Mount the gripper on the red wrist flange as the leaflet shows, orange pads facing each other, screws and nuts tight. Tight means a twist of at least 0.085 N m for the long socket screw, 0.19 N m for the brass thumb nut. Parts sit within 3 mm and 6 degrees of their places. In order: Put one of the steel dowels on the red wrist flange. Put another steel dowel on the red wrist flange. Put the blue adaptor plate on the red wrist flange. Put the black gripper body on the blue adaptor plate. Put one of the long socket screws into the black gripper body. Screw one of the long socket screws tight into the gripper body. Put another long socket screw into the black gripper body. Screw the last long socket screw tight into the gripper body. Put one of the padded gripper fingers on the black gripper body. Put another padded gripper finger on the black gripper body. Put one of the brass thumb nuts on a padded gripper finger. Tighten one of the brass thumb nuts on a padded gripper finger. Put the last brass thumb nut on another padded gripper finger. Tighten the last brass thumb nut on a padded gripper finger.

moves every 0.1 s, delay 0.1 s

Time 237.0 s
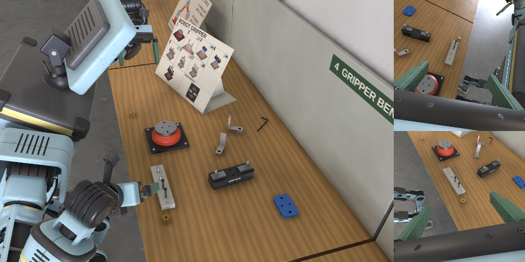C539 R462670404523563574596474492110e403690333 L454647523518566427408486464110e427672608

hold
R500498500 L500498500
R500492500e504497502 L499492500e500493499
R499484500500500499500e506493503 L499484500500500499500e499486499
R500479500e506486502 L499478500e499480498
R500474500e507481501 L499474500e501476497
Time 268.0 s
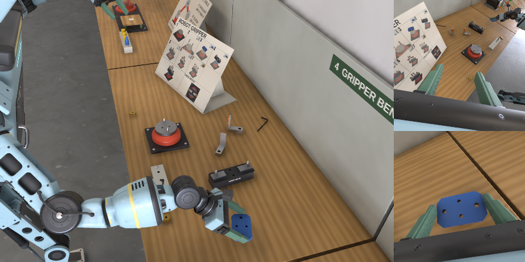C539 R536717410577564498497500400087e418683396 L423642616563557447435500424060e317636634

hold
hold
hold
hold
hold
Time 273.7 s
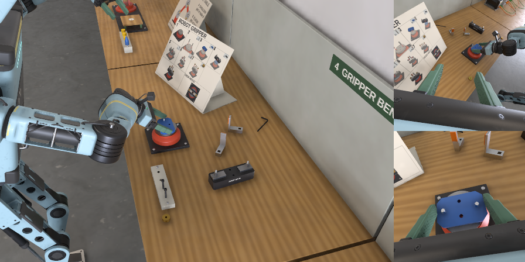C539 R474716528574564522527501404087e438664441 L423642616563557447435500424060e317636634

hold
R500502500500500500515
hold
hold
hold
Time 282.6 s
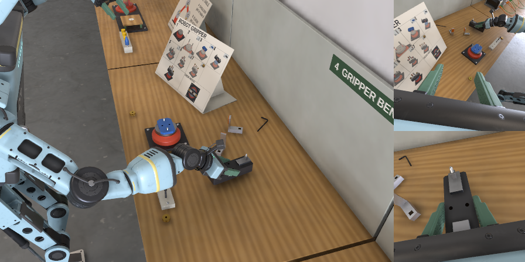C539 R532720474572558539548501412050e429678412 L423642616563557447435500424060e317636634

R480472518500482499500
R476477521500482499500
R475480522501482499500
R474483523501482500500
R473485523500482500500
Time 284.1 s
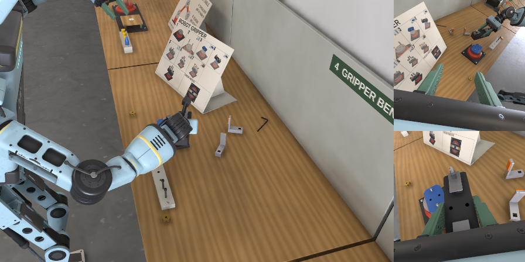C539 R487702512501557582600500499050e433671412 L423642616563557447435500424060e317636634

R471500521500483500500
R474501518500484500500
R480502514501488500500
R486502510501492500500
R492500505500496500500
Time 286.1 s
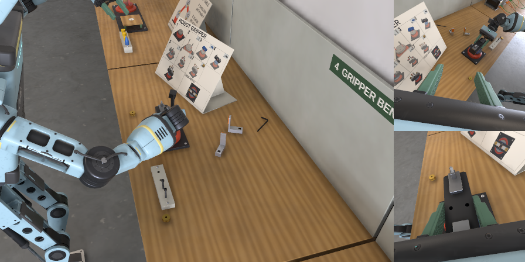C539 R472709529479557579596500526050e434675427 L423642616563557447435500424060e317636634

R499503499
hold
hold
hold
R500501500500500500516
hold
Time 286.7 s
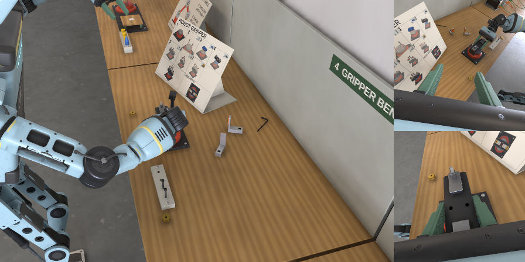C539 R472710529478557579596500526050e434675427 L423642616563557447435500424060e317636634

hold
hold
R500499499
R501493495
R503485489
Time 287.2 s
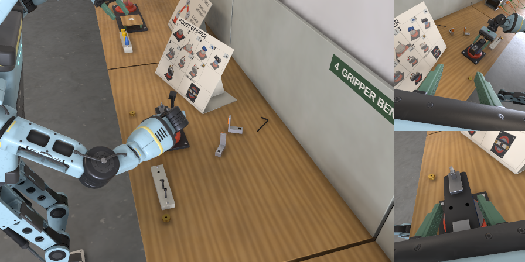C539 R472710529478557579596500526066e434675427 L423643616563557447435500424060e317636634

R505477483
R506473481
R505476483
R504482487
R502490493
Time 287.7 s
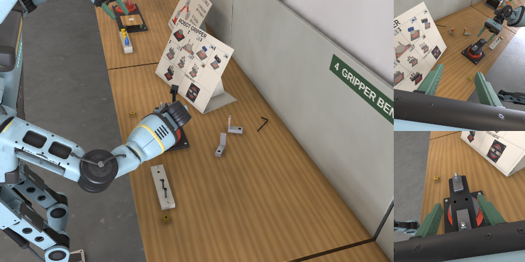C539 R474698520479557579597500526066e435671420 L423642616563557447435500424060e317636634

hold
hold
hold
R500491498497499497464
R500481495493497494500
R500474488490496492500
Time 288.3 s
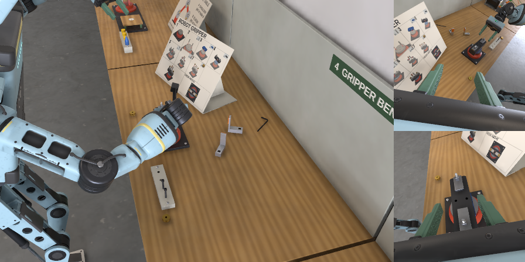C539 R474694519479560577596498527066e437666417 L423642616563557447435500424060e317636634

R500473480488495491500
R500480468486494490500
R500491460486493490500
R499502457486493491500
R499509457486493491500
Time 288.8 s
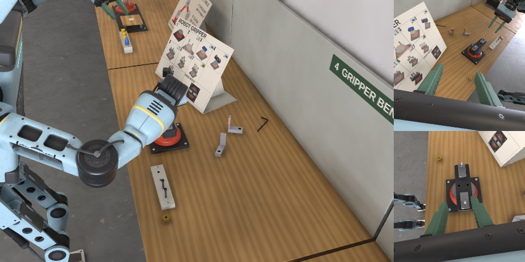C539 R474684503485580558591489539030e440654408 L423642616563557447435500424060e317636634

R500514457486492492500
R500517458486492492500e495490481
R500519459485492492500
R500521460485491493500
R499524461485491494500
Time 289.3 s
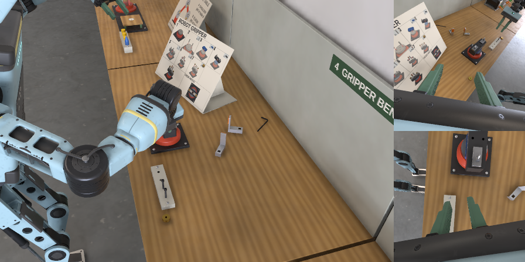C539 R474693480492594532582488556030e437650397 L423642616563557447435500424060e317636634

R500523462485492494500
R500524465486492494500
R500523468487492495500
R500519476489494497500
R500514484492496498500
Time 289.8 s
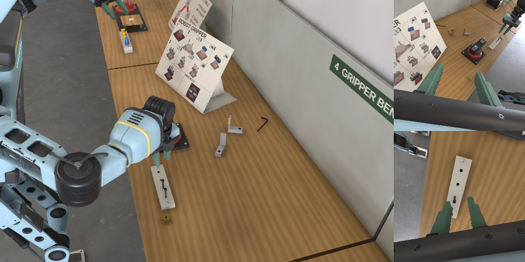C539 R474706460499600506572496570030e434650392 L423642616563557447435500424060e317636634

R500508492496498499500
hold
hold
hold
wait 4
R500509501
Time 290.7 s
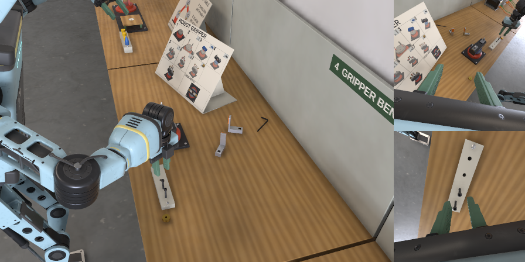C539 R473709457500600501570499572030e434651392 L423642616563557447435500424060e317636634

R500518501
R500520500
R500516500
R500515500
R500514500
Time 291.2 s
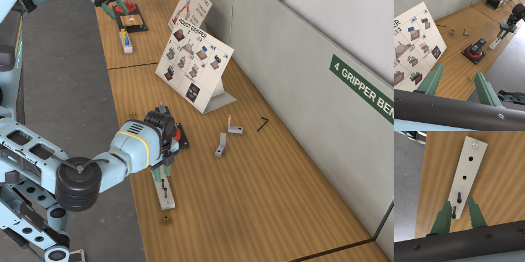C539 R474718458500600501570499572030e433655393 L423642616563557447435500424060e317636634

R500508500
R500502500
hold
hold
R500500500500500499470
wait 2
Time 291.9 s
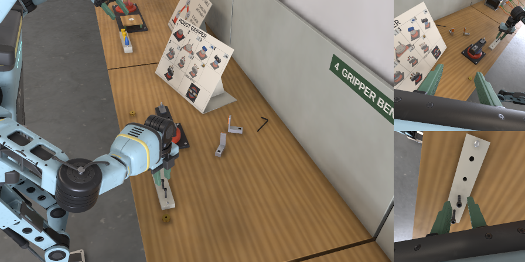C539 R474720458501600501570499572030e433655393 L423642616563557447435500424060e317636634

hold
hold
hold
R500496500
R500489500
R500481500
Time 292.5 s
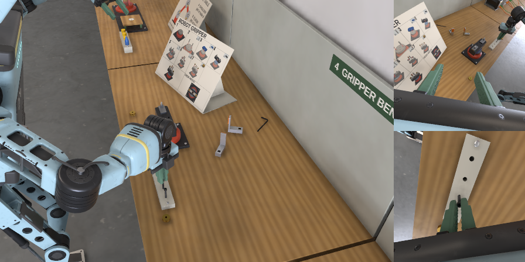C539 R474720458501600501570499572008e433655393 L423642616563557447435500424060e317636634

R500476500
R500476500500500501500
R500479500
R500486500
R500494500
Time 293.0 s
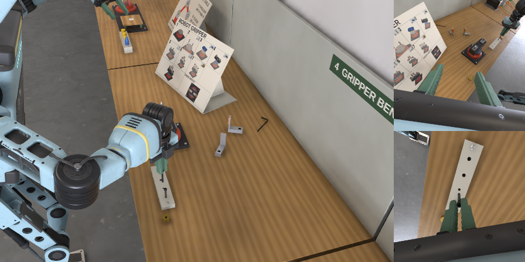C539 R473707458500600501570499572008e434650392 L423642616563557447435500424060e317636634

hold
hold
R494491507500499500500
R486482515500498500500
R480477526500497500500
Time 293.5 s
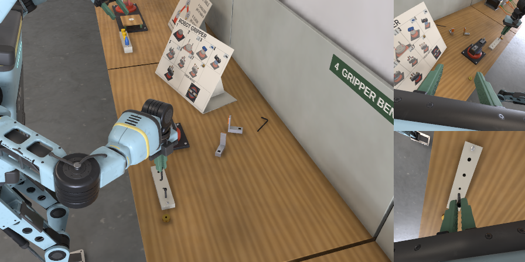C539 R472705459500600501569499572008e434650392 L423642616563557447435500424060e317636634

R477478536499497500500
R479480543499497500500e515493530
R480484546500497501500
R483487548500497501500
R487490551501496500500
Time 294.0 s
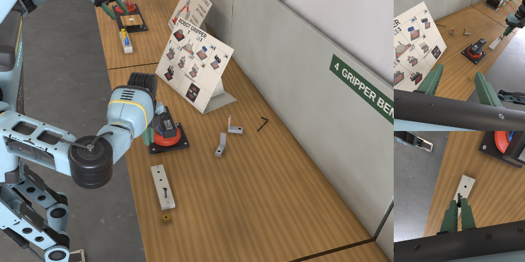C539 R460693481500600500565500576008e442646410 L423642616563557447435500424060e317636634

R491493552501496500500
R495495553500497500500
R501497552500497500500
R508500551501496500500
R516502547501496499500
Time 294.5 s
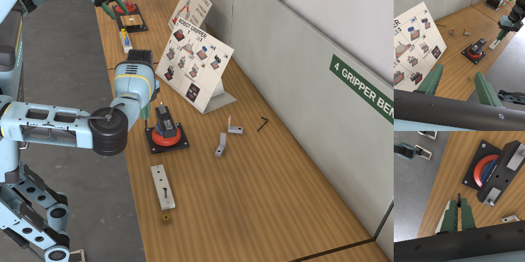C539 R457690507499600500560500580008e445645433 L423642616563557447435500424060e317636634

R522504540500497499500
R523505527
R520504516501498499500
R513502507
hold
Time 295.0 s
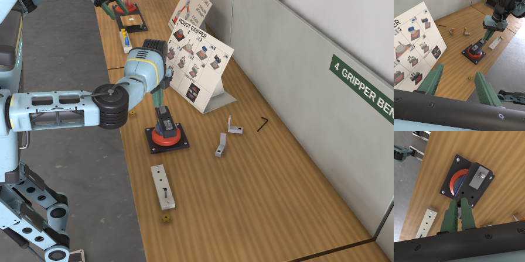C539 R467692526499600501556500583008e442643454 L423642616563557447435500424060e317636634

hold
hold
hold
hold
R500503500
R500506500
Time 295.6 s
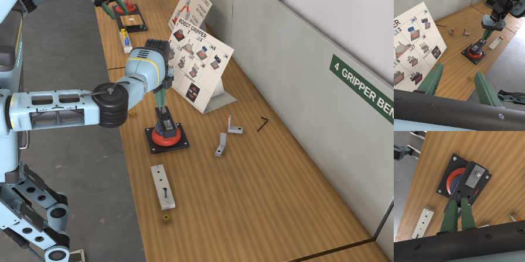C539 R469692527500600501555499583008e442642454 L423642616563557447435500424060e317636634

R499506500
R500505501
R500505500
R500504500
R500503500
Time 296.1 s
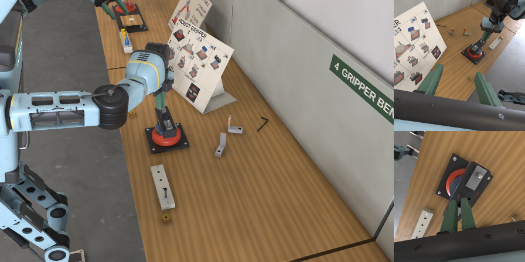C539 R469696527500600501555499583008e441644455 L423642616563557447435500424060e317636634

R500503500
hold
R500501500
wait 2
R500507500
R500514500
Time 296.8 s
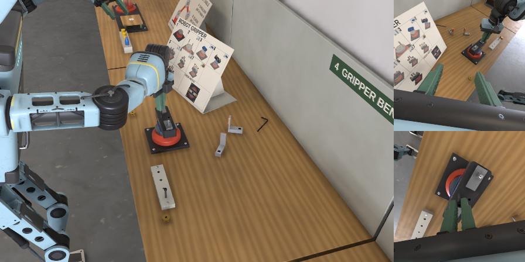C539 R469697527500600501555499583008e441645455 L423642616563557447435500424060e317636634

R500517500
R500515500
R500513500
R500511500
R500509500
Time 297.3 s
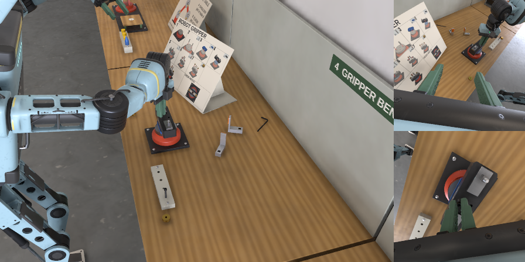C539 R469705527500600501555499583008e440648455 L423642616563557447435500424060e317636634

R500506500
hold
hold
hold
hold
R501503501500521500500
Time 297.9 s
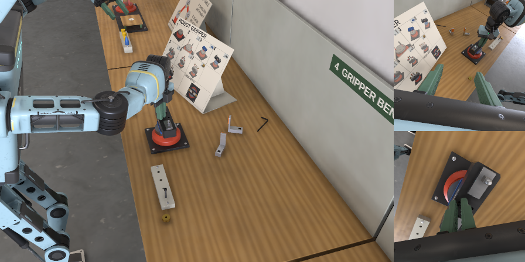C539 R468707526500600501555499583008e440649455 L423642616563557447435500424060e317636634

R501503501500543500500
R501503501500550500500
R500502500500551500500
R500502500500551500500
R500502500500551500500
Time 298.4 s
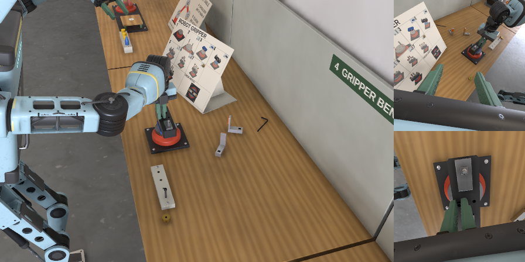C539 R469707526500600501596500528008e440651455 L423642616563557447435500424060e317636634

R500502501500551500500
R500502501500551500500
R500502501500552500500e497509502
R500502501500551500500
R499502501500551500500
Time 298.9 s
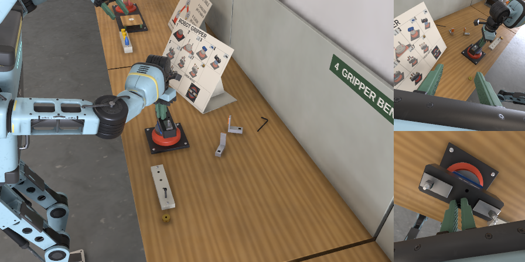C539 R469707526500600501571501429008e439654456 L423642616563557447435500424060e317636634

R499502501500551501500
R499502501500551501500
R499502501500551500500
R499502501500551500500
R499502501500551501500
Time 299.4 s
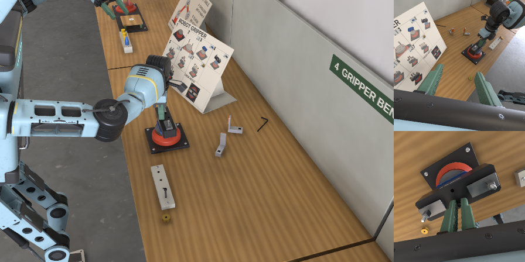C539 R469707526500600501483501402008e437657456 L423642616563557447435500424060e317636634

R499502502500551501500
R499502502500551500500
R499502502501551500500e495511503
R499502502501551500500
R500502502501551500500
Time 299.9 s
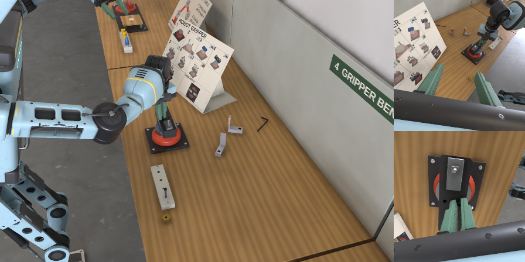C539 R469707526500600501414501450008e436661457 L423642616563557447435501424060e317636634

R500502502500547500500
R500502502500529500500
R500502502501511500500
hold
hold
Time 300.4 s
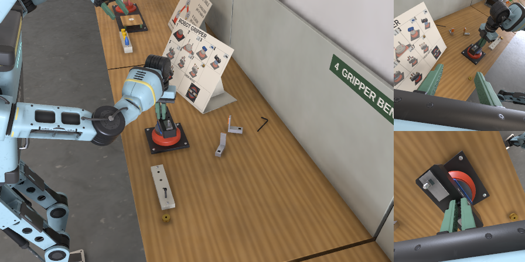C539 R469707526500600501401500512008e434663458 L423642616563557447435501424060e317636634

R500502502501500500510
R500502502501500500508
hold
R500499501500500500500
R500499500500496500500
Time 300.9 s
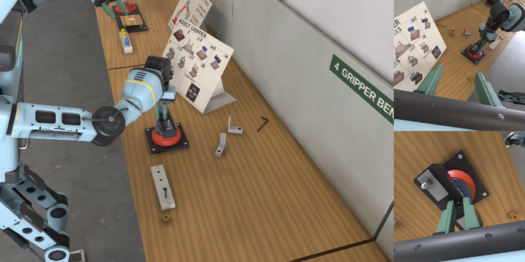C539 R469708527500600501401500512016e434664458 L423642616563557447435500424060e317636634

R500500500500477500500
R500500500500456500500
R500500500500448500500
R500500499500446500500
R500500499500445500500
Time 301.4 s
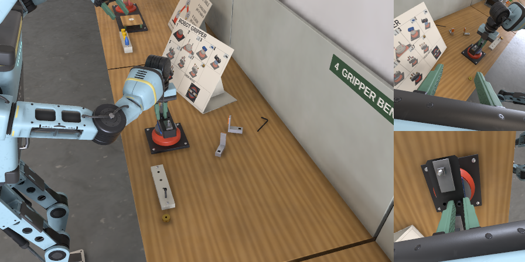C539 R469707527500600501414501450016e436660457 L423642616563557447435500424060e317636634

R500500500500445500500
R500500500500446500500
R500500499500445500500
R500500500501446500500
R500500500501446500500e502497499
